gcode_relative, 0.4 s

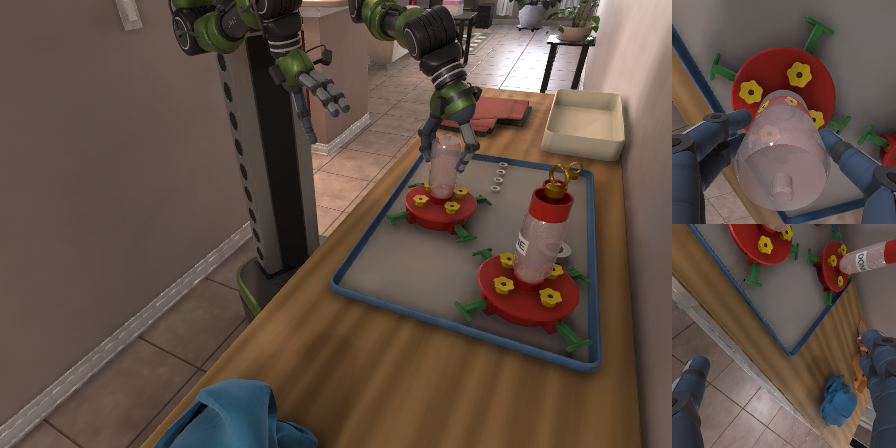R 491 -149 228, 64 11 -76, 77 -4 64, 126, tips 0 -75 146, 12 74 147, -12 74 147. L 625 51 142, 0 0 -100, 100 4 0, 55, tips 0 36 145, 12 -36 147, -12 -35 147. Base. Camera 1126 -529 510, -70 43 -57, 55 83 -5

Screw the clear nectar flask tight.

T2 G91 G1 X0.0 Y0.5 Z-0.8 A0.1 B0.3 C48.3 S60.8
T2 M100 (thumb) 0.0 1.7 0.0
T2 M100 (index) 0.0 -1.1 0.1
T2 M100 (middle) 0.0 -2.3 0.0
